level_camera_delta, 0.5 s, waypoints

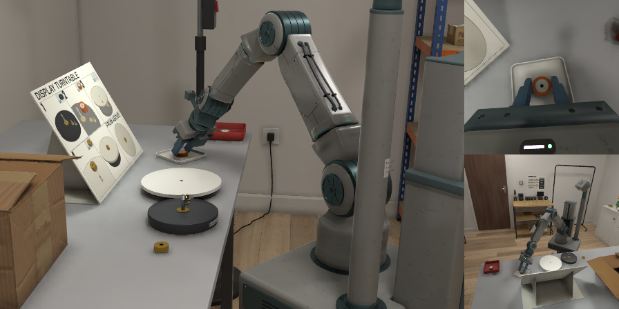R -136 556 1809, -43 75 50, 76 0 65, 35. Base. Camera 580, 1 30 95, 100 -2 0

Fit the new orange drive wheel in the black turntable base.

R501463497500500500465 B500500500
